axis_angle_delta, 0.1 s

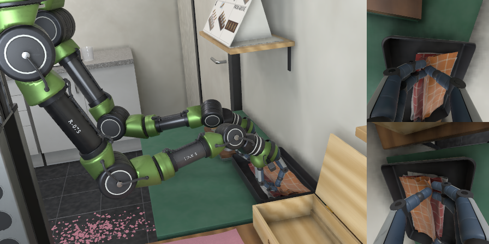R 697 -128 53, 34 -1 -94, -94 2 -34, 0, tips 0 -1 142, 12 15 145, -12 14 145. L 698 79 51, 34 0 -94, 94 -1 34, 0, tips 0 3 144, 12 -11 143, -12 -7 147. Base. Camera 281 -1095 695, 14 92 -37, 98 -19 -10

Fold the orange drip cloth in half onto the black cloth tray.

right position: 0.0 0.0 0.0; thumb: 0.0 0.7 -0.3; index: 0.0 -0.6 -0.2; middle: 0.0 -0.8 -0.3
left position: 0.0 0.0 0.0; thumb: 0.0 -1.0 -0.5; index: 0.0 0.2 -0.1; middle: 0.0 1.4 -0.7
base: 0.0 0.0 0.0
